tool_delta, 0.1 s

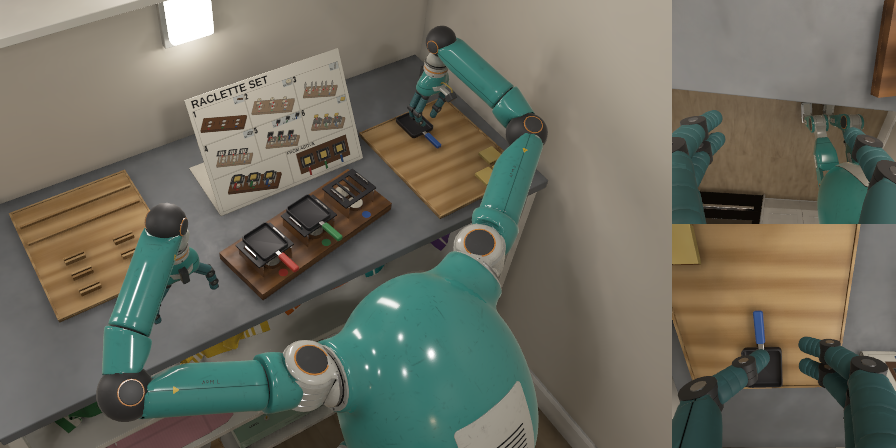R 290 1301 1478, -1 100 0, -81 -1 -58, 27, tips 0 -23 145, 12 22 147, -12 22 147. L -254 1264 862, 2 100 -1, 82 -1 57, 115, tips 0 67 145, 12 -66 146, -12 -65 146. Base. Camera 1431, 3 76 65, 100 -4 0

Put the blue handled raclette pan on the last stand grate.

R490471520501500501499t500500499i500499500m500500500 L500500500500500500501t500500500i500500500m500500500 B500500500
